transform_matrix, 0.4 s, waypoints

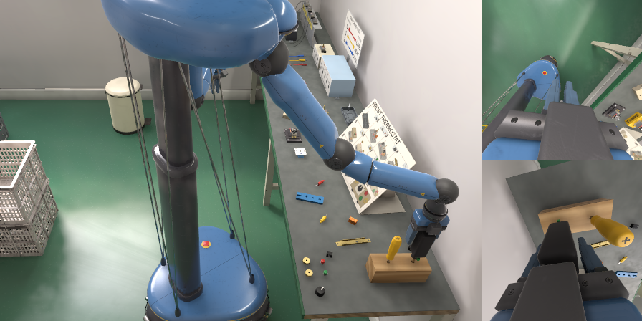R 401 -677 166, 0 0 -100, -84 55 0, 64. L 309 407 185, 0 0 -100, 96 -27 0, 13. Base. Camera -608 -1015 1246, 46 59 -66, 81 -58 4
right matrix: -0.548 -0.836 0.003 0.401 -0.836 0.548 0.004 -0.677 -0.006 0.000 -1.000 0.166; gripper: 0.064
left matrix: 0.275 0.962 0.000 0.309 0.962 -0.275 -0.001 0.407 -0.001 0.000 -1.000 0.185; gripper: 0.013
base: 0.000 0.000 0.000

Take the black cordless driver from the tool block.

right matrix: -0.550 -0.835 0.006 0.390 -0.835 0.550 0.000 -0.694 -0.003 -0.005 -1.000 0.161
left matrix: 0.275 0.962 -0.001 0.309 0.962 -0.275 -0.001 0.407 -0.001 0.000 -1.000 0.185
